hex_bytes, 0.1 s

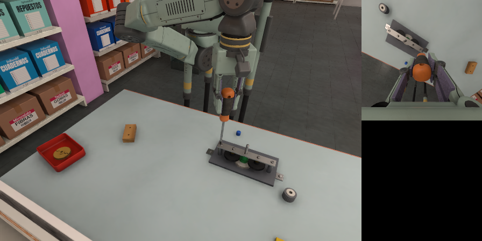R 117 307 455, 1 100 0, -100 1 -7, 30. Base. Camera 520, 0 63 78, 100 0 0

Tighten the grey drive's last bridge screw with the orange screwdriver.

8768F07EE7F77FE7D6FFF800800800
